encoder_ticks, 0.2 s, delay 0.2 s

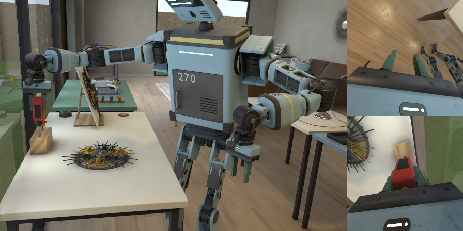R joints 85 58 -68 56 -101 90 -49, 524 -568 205, 1 0 -100, 70 -71 0, 42. L joints 74 64 -79 105 74 -79 -159, 419 363 112, 0 1 -100, -36 -93 0, 45. Torso joints 499. Base. Camera 1413 693 598, -82 -50 -27, -53 84 5
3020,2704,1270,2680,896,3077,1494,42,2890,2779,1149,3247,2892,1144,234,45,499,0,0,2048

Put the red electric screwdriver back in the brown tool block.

2994,2696,1267,2665,897,3045,1488,32,2890,2779,1148,3247,2892,1144,233,45,499,0,0,2048
